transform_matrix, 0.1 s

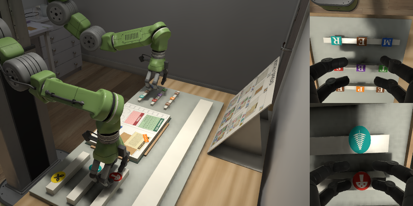R 606 -240 34, 0 0 -100, 1 100 0, 35, tips 19 -26 131, 18 25 131, -18 25 130, -18 -26 130. L 507 284 69, -1 0 -100, -1 100 0, 54, tips 19 40 143, 18 -29 131, -18 -28 131, -18 31 132. Base. Camera 946 -702 657, -35 77 -53, 90 43 5
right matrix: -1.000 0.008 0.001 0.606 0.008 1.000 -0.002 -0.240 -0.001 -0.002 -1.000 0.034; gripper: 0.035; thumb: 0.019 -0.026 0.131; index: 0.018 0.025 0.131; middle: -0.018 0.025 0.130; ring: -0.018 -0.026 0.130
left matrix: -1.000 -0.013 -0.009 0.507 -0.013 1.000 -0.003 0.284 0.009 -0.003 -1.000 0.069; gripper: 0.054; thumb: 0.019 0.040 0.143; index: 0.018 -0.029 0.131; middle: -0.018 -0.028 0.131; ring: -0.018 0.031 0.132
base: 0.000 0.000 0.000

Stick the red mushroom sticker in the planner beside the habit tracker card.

right matrix: -1.000 0.007 -0.003 0.605 0.007 1.000 -0.002 -0.240 0.003 -0.002 -1.000 0.033; gripper: 0.026; thumb: 0.019 -0.021 0.131; index: 0.018 0.021 0.130; middle: -0.018 0.020 0.130; ring: -0.018 -0.021 0.131
left matrix: -1.000 -0.013 -0.009 0.507 -0.013 1.000 -0.004 0.284 0.009 -0.003 -1.000 0.069; gripper: 0.038; thumb: 0.019 0.028 0.131; index: 0.018 -0.023 0.130; middle: -0.018 -0.022 0.130; ring: -0.018 0.022 0.131
